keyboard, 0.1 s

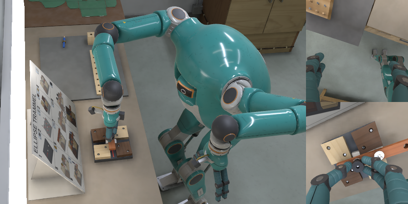R -41 1268 1002, 0 100 0, 12 0 99, 19, tips 0 -18 146, 12 17 147, -12 18 147. L 274 1101 729, 0 100 0, -46 0 89, 126, tips 0 75 145, 12 -74 147, -12 -74 147. Base. Camera 1339, 7 73 68, 100 -9 0

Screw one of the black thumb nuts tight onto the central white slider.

R> x16 thumb 0 -2 -1 index 0 -2 0 middle 0 2 -1
